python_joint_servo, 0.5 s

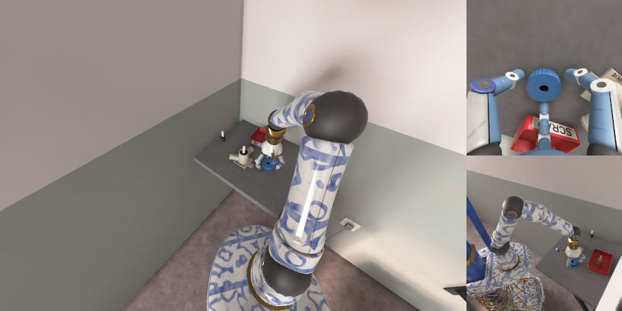R joints 32 26 18 108 -11 48 -51, 478 -135 819, 0 -1 -100, 73 68 0, 73, tips 0 -45 147, 39 22 146, -39 22 146. Torso joints 414. Base. Head -12 48. Camera 17 135 1437, 65 -14 -74, -21 -98 0
arm.servo_j([0.567, 0.458, 0.321, 1.880, -0.199, 0.831, -0.890])
arm.gripper.move(0.073)
arm.move_thumb(0.000, -0.045, 0.147)
arm.move_index(0.039, 0.022, 0.146)
arm.move_middle(-0.039, 0.022, 0.146)
torso.move(0.414)
base.move(0.000, 0.000, 0.000)
head.move(-0.211, 0.838)

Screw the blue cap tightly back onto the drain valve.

arm.gripper.move(0.060)
arm.move_thumb(0.000, -0.037, 0.147)
arm.move_index(0.033, 0.019, 0.146)
arm.move_middle(-0.033, 0.019, 0.146)
head.move(-0.211, 0.835)
